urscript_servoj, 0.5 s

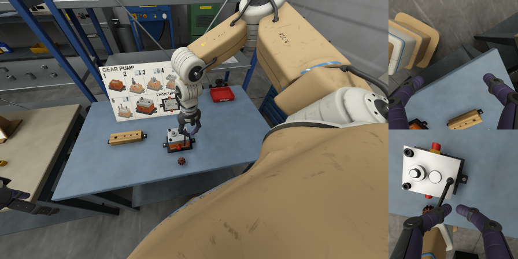R joints 109 35 -123 118 -64 4 -82, 342 -262 127, 1 0 -100, -32 -95 0, 6, tips 0 -10 146, 0 12 146. L joints 114 29 -116 102 -71 17 12, 401 235 192, 1 -2 -100, 86 50 0, 97, tips 0 57 146, 0 -56 146. Torso joints 597. Base. Head -41 52. Camera 73 -50 599, 46 -40 -79, -66 -75 0
servoj([1.9093, 0.6142, -2.1412, 2.0571, -1.1190, 0.0623, -1.4305]) # right
rq_move(243) # right
set_thumb([0.000, -0.010, 0.146]) # right
set_index([0.000, 0.012, 0.146]) # right
servoj([1.9877, 0.5053, -2.0218, 1.7836, -1.2343, 0.2925, 0.2082]) # left
rq_move(60) # left
set_thumb([0.000, 0.057, 0.146]) # left
set_index([0.000, -0.056, 0.146]) # left
set_torso([0.597])
set_base([0.000, 0.000, 0.0000])
set_head([-0.7204, 0.9099])

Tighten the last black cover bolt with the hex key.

servoj([1.8593, 0.4437, -2.1252, 1.6930, -1.1099, 0.2018, -1.5948]) # right
rq_move(255) # right
set_thumb([0.000, -0.011, 0.146]) # right
set_index([0.000, 0.010, 0.146]) # right
servoj([1.9879, 0.5062, -2.0213, 1.7854, -1.2342, 0.2919, 0.2092]) # left
set_base([0.000, 0.000, 0.0001])
set_head([-0.7192, 0.9098])
